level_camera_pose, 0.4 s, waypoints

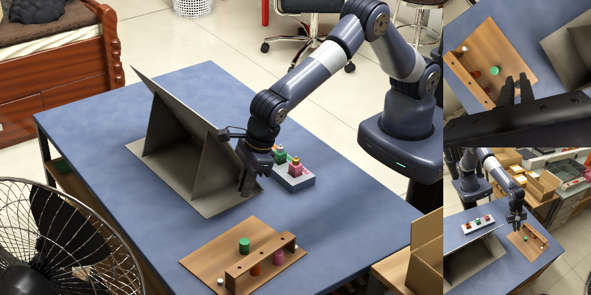R 45 1011 1271, -25 96 -10, -35 0 94, 13. Base. Camera 1150, 0 57 82, 100 1 0
R511753568475596490465500594013 B500500500

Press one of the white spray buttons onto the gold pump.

R528753585476597492467500594000
